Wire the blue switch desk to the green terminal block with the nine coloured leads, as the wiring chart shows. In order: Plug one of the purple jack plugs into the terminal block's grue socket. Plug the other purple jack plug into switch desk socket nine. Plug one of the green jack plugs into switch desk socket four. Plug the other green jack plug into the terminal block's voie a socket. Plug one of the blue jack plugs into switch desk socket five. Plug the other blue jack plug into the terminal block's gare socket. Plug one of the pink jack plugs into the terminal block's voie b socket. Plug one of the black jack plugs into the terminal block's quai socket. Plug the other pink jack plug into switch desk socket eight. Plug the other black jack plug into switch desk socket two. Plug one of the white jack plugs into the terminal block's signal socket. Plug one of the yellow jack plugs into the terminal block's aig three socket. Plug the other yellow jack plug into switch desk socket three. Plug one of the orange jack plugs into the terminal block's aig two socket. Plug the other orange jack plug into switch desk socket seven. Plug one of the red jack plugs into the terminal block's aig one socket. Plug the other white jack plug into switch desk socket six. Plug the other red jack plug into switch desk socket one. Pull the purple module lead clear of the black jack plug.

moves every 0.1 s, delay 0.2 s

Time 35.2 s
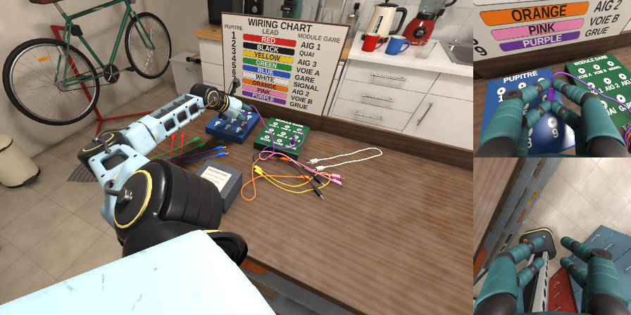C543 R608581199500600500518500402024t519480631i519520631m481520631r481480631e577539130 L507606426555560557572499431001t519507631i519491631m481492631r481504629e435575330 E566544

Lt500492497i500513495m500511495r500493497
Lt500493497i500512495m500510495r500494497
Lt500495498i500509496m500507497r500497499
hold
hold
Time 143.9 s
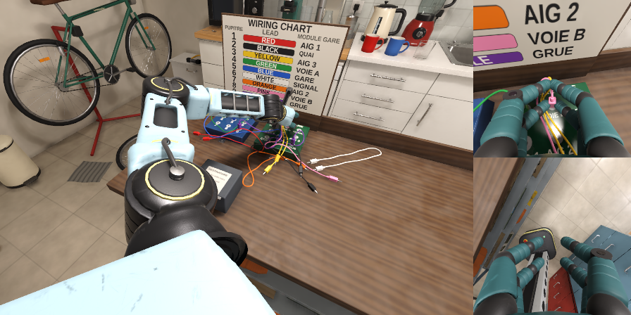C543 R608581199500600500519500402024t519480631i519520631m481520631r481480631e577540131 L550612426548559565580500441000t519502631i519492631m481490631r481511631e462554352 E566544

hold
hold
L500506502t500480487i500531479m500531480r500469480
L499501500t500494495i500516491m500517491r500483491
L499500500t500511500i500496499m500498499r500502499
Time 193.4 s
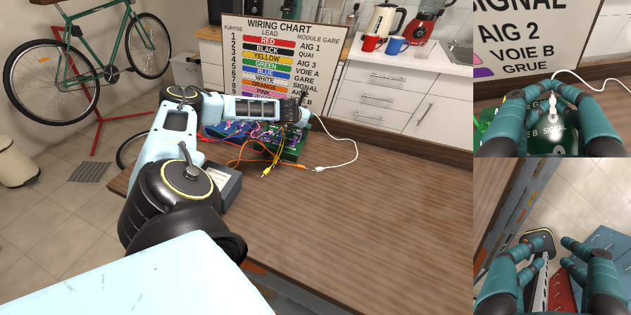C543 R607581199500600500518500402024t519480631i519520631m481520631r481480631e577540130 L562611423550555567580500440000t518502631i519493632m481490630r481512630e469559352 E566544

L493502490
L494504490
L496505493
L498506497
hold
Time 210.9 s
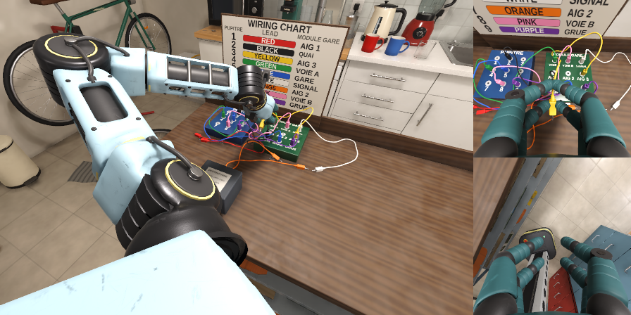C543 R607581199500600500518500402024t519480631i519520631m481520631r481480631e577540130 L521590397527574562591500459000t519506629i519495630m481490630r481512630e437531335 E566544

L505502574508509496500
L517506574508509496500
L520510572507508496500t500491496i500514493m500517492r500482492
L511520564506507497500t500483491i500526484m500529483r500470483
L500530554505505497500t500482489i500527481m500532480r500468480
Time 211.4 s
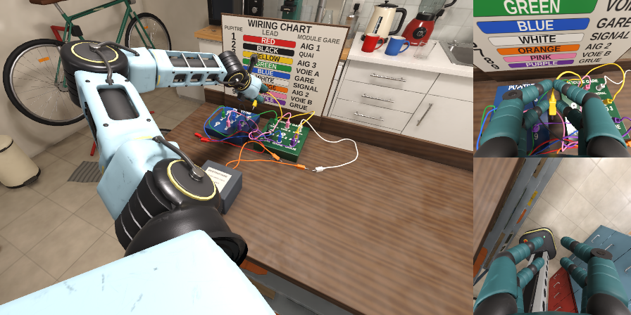C543 R608581199500600500518500402024t519480631i519520631m481520631r481480631e577540130 L518589429541565563584499446000t519508629i519494629m481489631r481513631e441535339 E566544

L491538537504503498500t500489493i500517489m500523487r500477487
L488540521t500496498i500508496m500514494r500486494
L490536509t500502501i500498500m500504498r500496498
L494529502501500500500t500503501i500497501m500504499r500496499
L497519500
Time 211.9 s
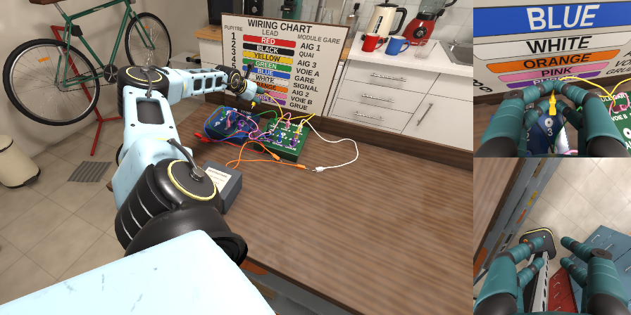C543 R607581199500600500519500402024t519480631i519520631m481520631r481480631e577540130 L518602447548561564580499440000t519507629i519495628m481489631r481512631e453548348 E566544

L499510499t500497499i500505498m500510496r500490496
Lt500487493i500519489m500524487r500476487
Lt500479488i500529479m500534477r500465478
Lt500483490i500524483m500531480r500469481
Lt500490495i500515490m500523487r500477488
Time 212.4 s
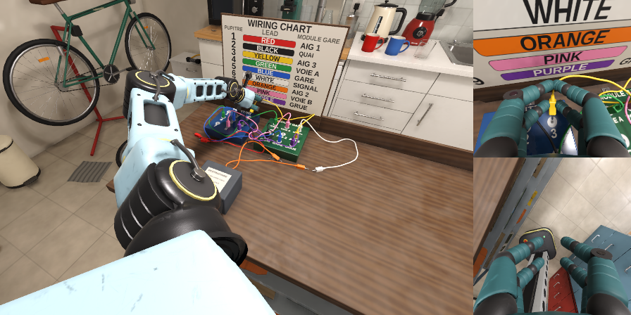C543 R607581199500600500518500402024t519480631i519520631m481520631r481480631e577540130 L517608448548560564580500440000t519506628i519496628m481490630r481512630e455550349 E566544

Lt500497498i500506496m500514493r500486493
Lt500503501i500496501m500505498r500496498
Lt500504502i500496502m500504499r500497499
Lr500496499
L500499498t500497499i500505498m500510496r500489496
Lt500486493i500519489m500524487r500476488
Lt500478487i500530479m500534477r500465478
Lt500483490i500524483m500531480r500469481
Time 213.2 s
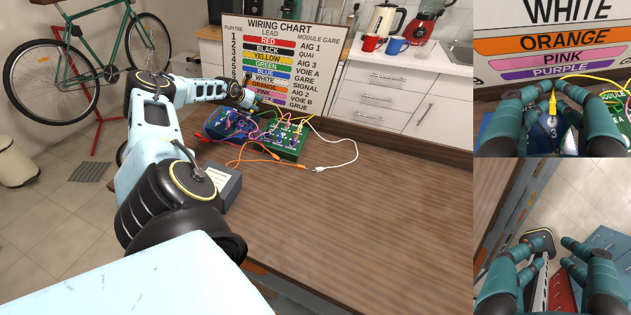C543 R607581199500600500518500402024t519480631i519520631m481520631r481480631e577540130 L517608448548560564580500440000t519509630i519493629m481489631r481513631e455550349 E566544

Lt500490495i500516491m500523488r500477488
Lt500496499i500506497m500514494r500486494
Lt500503501i500497501m500505498r500496498
Lt500503502i500496502m500504499r500497499
Lt500503501m500504498
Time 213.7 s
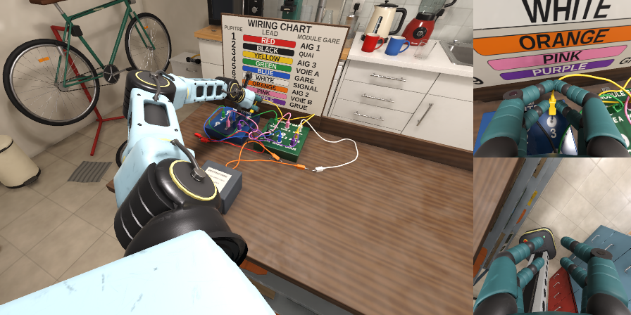C543 R607581199500600500518500402024t519480631i519520631m481520631r481480631e577540130 L517608448548560564580500440000t519507628i519496627m481489631r481512631e455550349 E566544

Lt500496499i500505498m500510496r500489496
Re501500500 Lt500486493i500519489m500524487r500476488e499505499
Lt500478487i500530479m500534477r500465478
L500498499t500483490i500525483m500531480r500468481
Lt500490494i500516490m500523487r500477487e500502500
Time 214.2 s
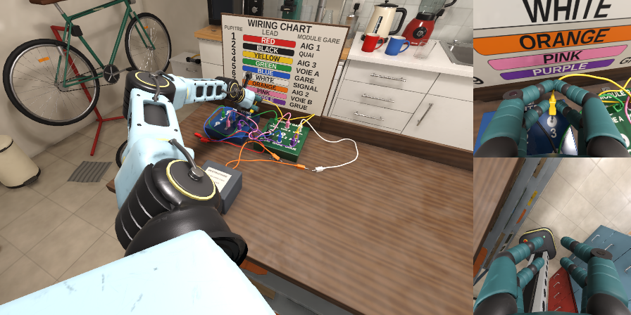C543 R607581199500600500518500402024t519480631i519520631m481520631r481480631e577540130 L517608448548560564580500440000t519507629i519496628m481490631r481512631e455550349 E566544

Lt500496498i500507496m500514493r500486493
Lt500503501i500497501m500504498r500496498e501501500
Li500496502m500504499r500496499
Lt500502501
Lt500496499i500505498m500510496r500490496
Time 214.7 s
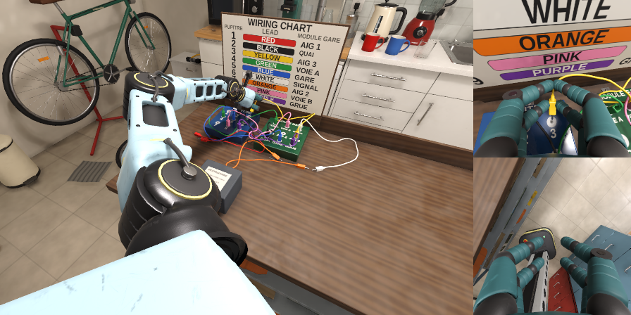C543 R607581199500600500518500402024t519480631i519520631m481520631r481480631e577539130 L517608448548560564580500440000t519509629i519495628m481489631r481513631e455551349 E566544

Lt500486494i500519489m500524487r500476488
Lt500479487i500529478m500534476r500465477
Lt500483489i500524482m500531479r500469480
Lt500490494i500516490m500523487r500477487
Re501500500 Lt500497499i500506497m500514494r500486494e494528495
Lt500503501i500497501m500504498r500496498
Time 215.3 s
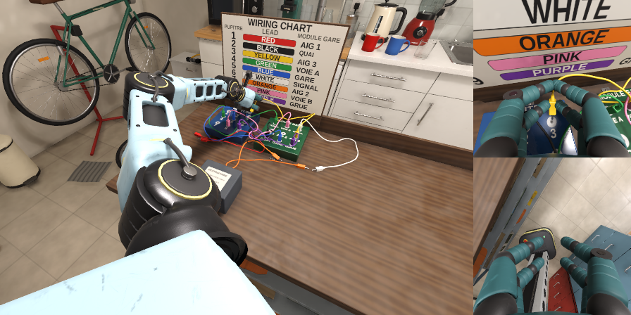C543 R607581199500600500518500402024t519480631i519520631m481520631r481480631e577539130 L517608448548560564580500440000t519506628i519496627m481490630r481512631e455551349 E566544

Lt500504502i500495502m500503499r500496499
hold
Lt500498500i500503499m500509497r500491497
Lt500487494i500518490m500523489r500477489
Lt499478487i500530479m500534478r500467478
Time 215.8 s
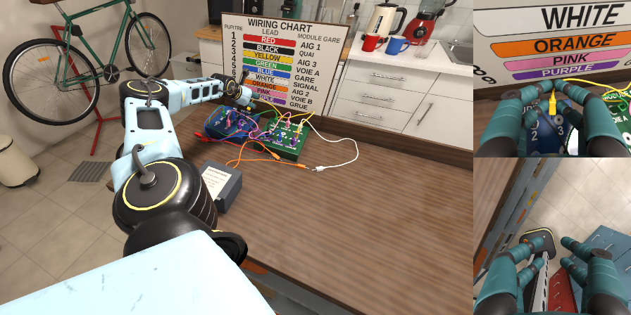C543 R607581199500600500518500402024t519480631i519520631m481520631r481480631e577539130 L514606449546560565581501442002t519510630i519492629m481488631r481513631e453555348 E566544

Lt499480488i500528480m500534477r500466477
Lt500480488
Lt500483490i500525483m500531479r500469480
Lt500489494i500517490m500524486r500476487
Lt500495498i500508496m500515493r500485493
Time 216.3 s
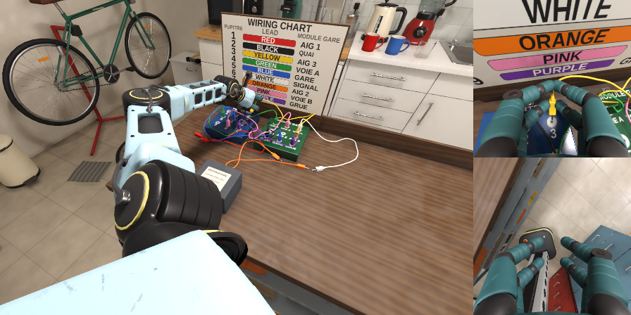C543 R607581199500600500518500402024t519480631i519520631m481520631r481480631e577539130 L517608448548560564580500440000t518506628i519497627m481490631r481512630e453558348 E566544

Lt500502501i500498501m500505498r500495498
Lt500503502i500496502m500504499r500496499
Lt500502501
Lt500499499i500501499m500507497r500492497
Lt500488494i500516491m500521489r500479489
Lt500480488i500528481m500533479r500467479
Lt500481488i500527480m500534477r500466478
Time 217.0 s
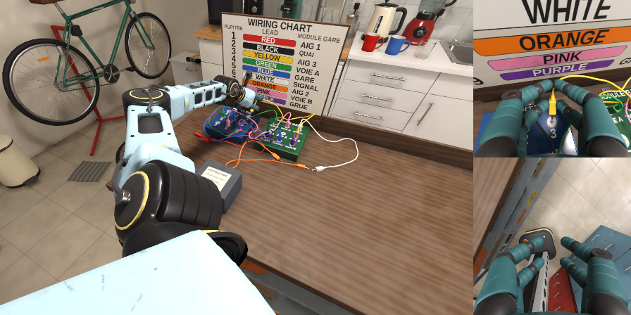C543 R607581199500600500518500402024t519480631i519520631m481520631r481480631e577539130 L517608448548560564580500440000t519509630i519493629m481489631r481513631e453558348 E566544

Lt500488493i500518488m500526485r500474486
Lt500495498i500509495m500517492r500483493
Lt500501501i500499500m500507497r500493497
Lt500504502i500495502m500503499r500496499
hold
Lt500500499i500501500m500507497r500493497
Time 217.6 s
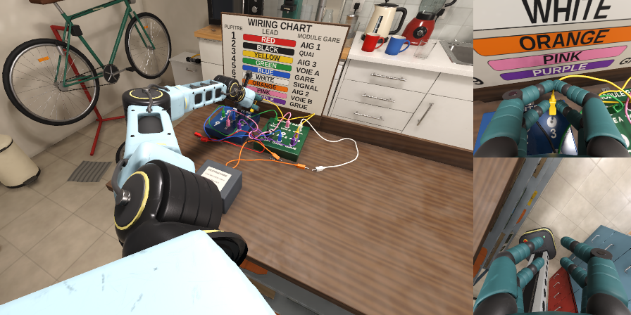C543 R607581199500600500518500402024t519480631i519520631m481520631r481480631e577539130 L517608448548560564580500440000t519507629i519495627m481489631r481513631e453558348 E566544

Lt500489494i500516491m500521489r500479489
Lt500480489i500528481m500533479r500467480
Lt500482489m500533478r500467479
Lt500489494i500517490m500525486r500475487
Lt500495498i500508496m500516492r500484493
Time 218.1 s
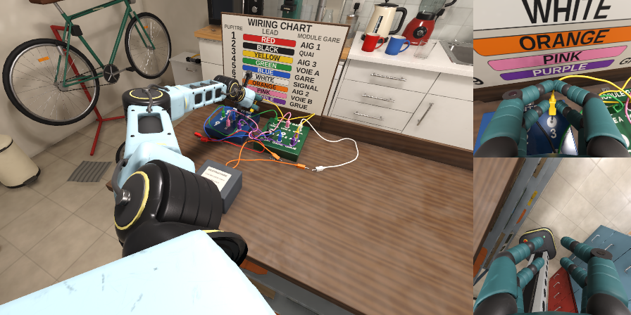C543 R607581199500600500518500402024t519480631i519520631m481520631r481480631e577539130 L517608448548560564580500440000t519506628i519496627m481490630r481511630e453558348 E566544

Lt500502502i500498501m500507498r500494498
Lt500504502i500495502m500504499r500497499
hold
Lt500499500i500502500m500508497r500493498
Lt500488494i500517491m500521489r500479490
Lt500479488i500529481m500533479r500467480
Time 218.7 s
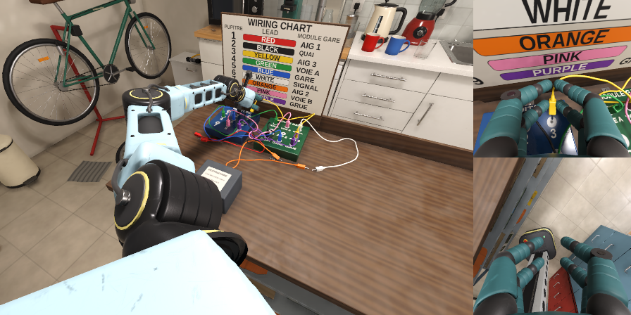C543 R607581199500600500518500402024t519480631i519520631m481520631r481480631e577539130 L517608448548560564580500440002t519510630i519492629m481489631r481513631e453558348 E566544

Li500526481m500533478r500467479
Lt500488494i500517489m500525486r500475486
Lt500495498i500508495m500516492r500484492
Lt500501501i500498500m500506497r500494497
Lt500503502i500496502m500504499r500497499
Lt500503501
Lt500501500i500499501m500506498r500494498
Lt500490495i500515492m500520490r500480491
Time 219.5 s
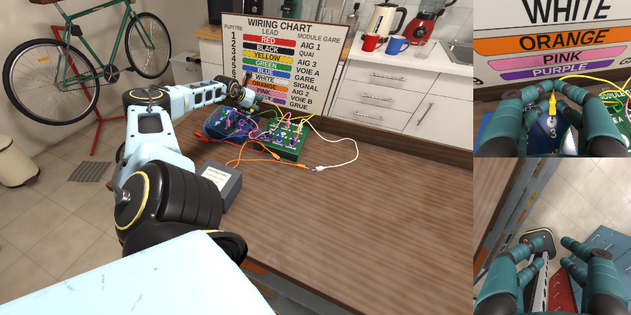C543 R607581199500600500518500402024t519480631i519520631m481520631r481480631e577539130 L517608448548560564580500440000t519508629i519494628m481489631r481513631e453558348 E566544

Lt500480489i500527482m500532480r500468481
Lt500481488i500527480m500534477r500466478
Lt500488493i500518488m500526485r500474485
Lt500495498i500509495m500517492r500483492
Lt500501501i500499500m500507497r500493497
Lt500504502i500495502m500503499r500496499
Lm500504498
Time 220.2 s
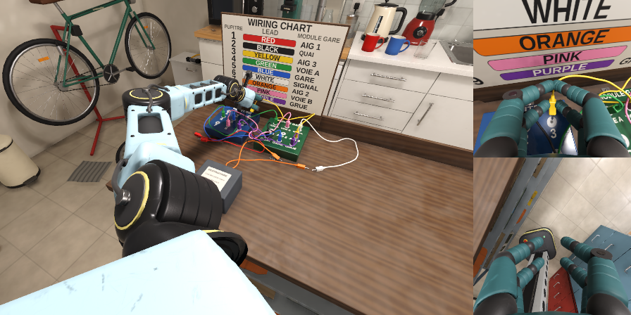C543 R607581199500600500518500402024t519480631i519520631m481520631r481480631e577539130 L517608448548560564580500440000t519507628i519496627m481490631r481512631e453558348 E566544

Lt500501500i500499500m500506497r500494498
Lt500490495i500515492m500520490r500480490
Lt500480489i500527482m500531480r500468480
Lt500481489i500527481m500534478r500466478
Lt500488493i500517489m500526485r500474485
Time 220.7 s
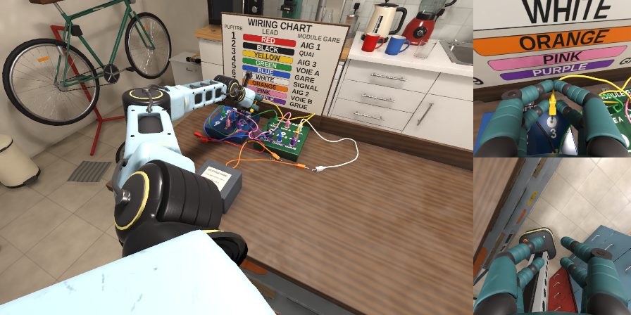C543 R607581199500600500518500402024t519480631i519520631m481520631r481480631e577539130 L517608448548560564580500440000t519507628i519496627m481490631r481512631e453558348 E566544

Lt500495497i500508495m500517492r500483492
Lt500501501i500499501m500507497r500493497
Lt500504502i500495502m500503499r500497499
Lr500496499
Lt500501500i500499501m500506498r500494498
Lt500489495i500514493m500520490r500480491
Lt500480489i500527482m500531480r500468481
Lt500481489i500527481m500534478r500466478
Lt500488494i500518489m500525486r500474486
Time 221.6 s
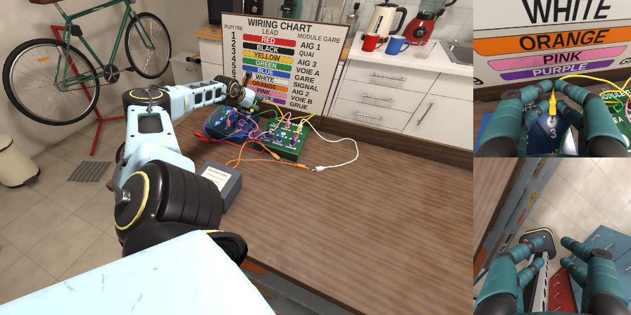C543 R607581199500600500518500402024t519480631i519520631m481520631r481480631e577539130 L517608448548560564580500440000t519508629i519495628m481489631r481513631e453558348 E566544

Lt500495498i500509495m500517492r500483492
Lt500501501i500499500m500507497r500493497
Lt500504502i500495502m500503499r500497499
hold
Lt500501500i500499501m500506498r500494498
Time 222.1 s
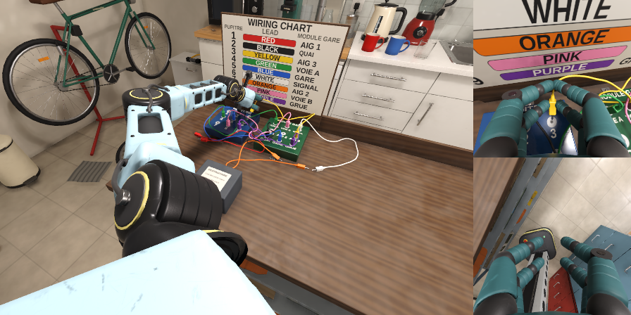C543 R607581199500600500518500402024t519480631i519520631m481520631r481480631e577539130 L517608448548560564580500440000t519508629i519495627m481489631r481513631e453558348 E566544

Lt500490494i500515492m500520490r500480490
Lt500480489i500527482m500531480r500468481
Lt500481489i500527481m500534478r500466478
Lt500488494i500517489m500525485r500474486
Lt500495498i500509495m500517492r500483492
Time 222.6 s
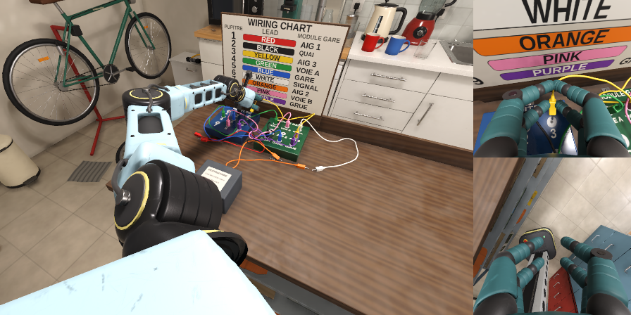C543 R607581199500600500518500402024t519480631i519520631m481520631r481480631e577539130 L517608448548560564580500440000t519507628i519496627m481490630r481512630e453558348 E566544

Lt500502501i500499500m500507497r500493497
Lt500504502i500495502m500503499r500496499
Lr500496499
Lt500501500i500499501m500506498r500494498
Lt500490495i500514492m500520490r500480490
Lt500480489i500527482m500532480r500468481
Lt500480488i500527480m500534476r500465477
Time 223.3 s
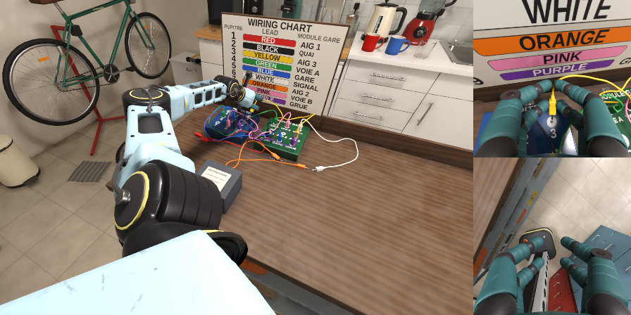C543 R607581199500600500518500402024t519480631i519520631m481520631r481480631e577539130 L517608448548560564580500440001t519510629i519493628m481489631r481513631e453558348 E566544

Lt500488494i500518489m500526485r500473485
Lt500494497i500509495m500518491r500482491
Lt500501501i500500501m500508497r500492497
Lt500504502i500495503m500503499r500497499
Lr500496499
Li500497501
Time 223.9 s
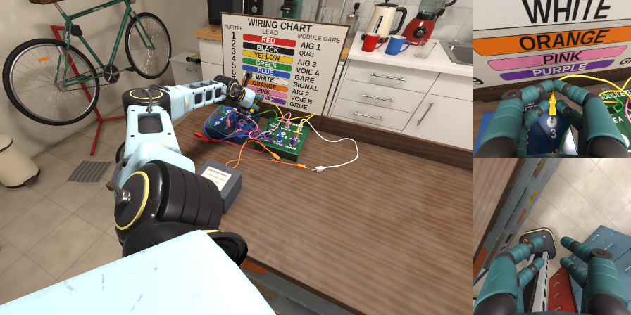C543 R607581199500600500518500402024t519480631i519520631m481520631r481480631e577539130 L517608448548560564580500440000t519508629i519495627m481489631r481513631e453558348 E566544

Lt500492496i500512494m500517492r500483492
Lt500482490i500525483m500529482r500470482
Lt500480488i500529479m500535477r500465477
Lt500487493i500519488m500527484r500473485
Lt500493497i500510494m500519491r500481491
Lt500500501i500501499m500509496r500491496
Lt500504502i500495502m500503499r500497499
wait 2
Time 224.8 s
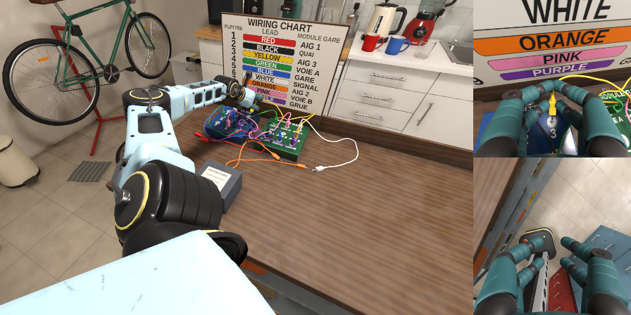C543 R607581199500600500518500402024t519480631i519520631m481520631r481480631e577539130 L517608448548560564580500440000t519507628i519496627m481489631r481512630e453558348 E566544

Lt500491496i500512494m500517492r500483492
Lt500482490i500525484m500529482r500470483
Lt500480488i500528480m500534477r500465478
Lt500487493i500519488m500527484r500473485
Lt500493497i500510495m500519491r500482491
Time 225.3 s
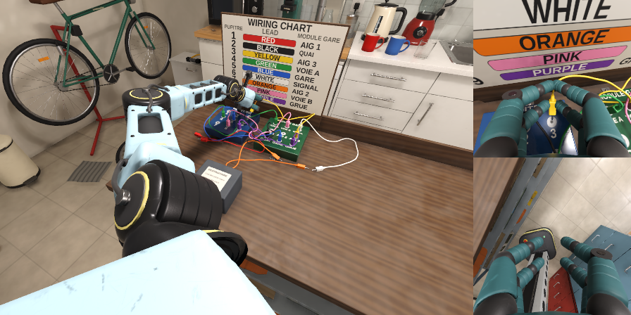C543 R607581199500600500518500402024t519480631i519520631m481520631r481480631e577539130 L517608448548560564580500440000t519507628i519496627m481490630r481512630e453558348 E566544

Lt500500501i500501500m500510496r500491496
Lt500504502i500495502m500504499r500497499
hold
hold
Lt500491496i500512495m500517492r500483493
Lt500482490i500525485m500529482r500470483
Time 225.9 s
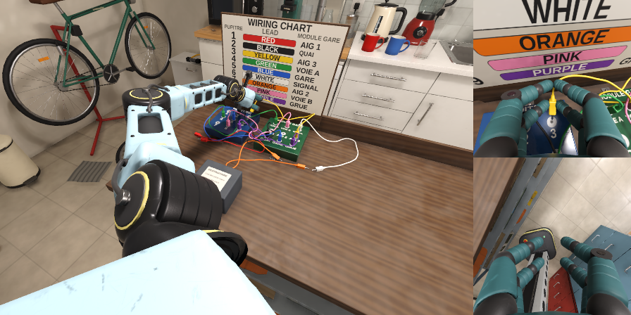C543 R607581199500600500518500402024t519480631i519520631m481520631r481480631e577539130 L517608448548560564580500440001t519510630i519493628m481489631r481513631e453558348 E566544

Lt500480487i500528479m500534476r500465477
Lt500487492i500519487m500527483r500473484
L499499498502500499500t500493497i500510494m500519491r500481491
L498501497506500496500t500500501i500501500m500509496r500491496
L496502495508500495500t500504502i500495502m500503499r500497499
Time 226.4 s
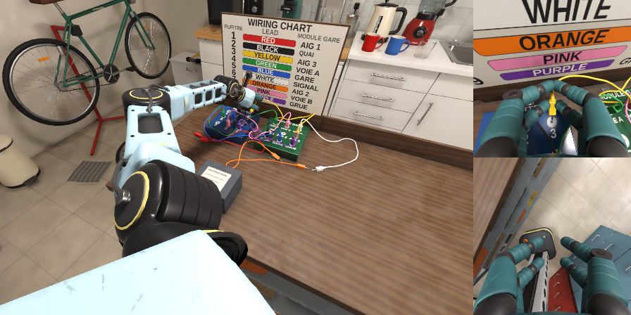C543 R607581199500600500518500402024t519480631i519520631m481520631r481480631e577539130 L517608448548560564580500440000t519506628i519497626m481490630r481512630e453558348 E566544

L496503495506500496500e492503496
L497502496t500500499i500499500m500507497r500493497e496498498
L498502497t500489494i500515491m500521489r500479489e500495501
L499503496t500480489i500528482m500533479r500467480e500497501
L498503496t500480489i500528481m500534477r500466478e499498500
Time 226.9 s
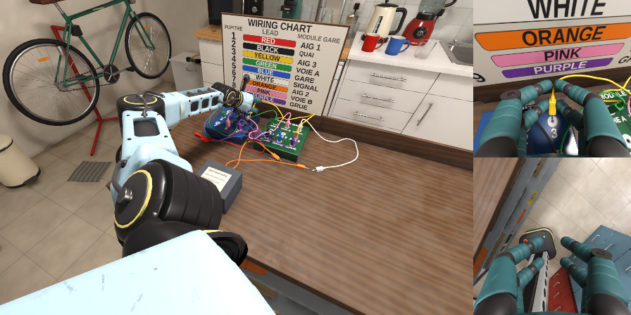C543 R608581199500600500518500402024t519480631i519520631m481520631r481480631e577540130 L516609447550553568580500441001t519510630i519493628m481489631r481513631e450560346 E566544

L497502495e496499497
L495500493t500480489e493500496
L493500492i500527481e491501495
L491500491t500480489i500528481e490502495
L491501490t500480489e490502495
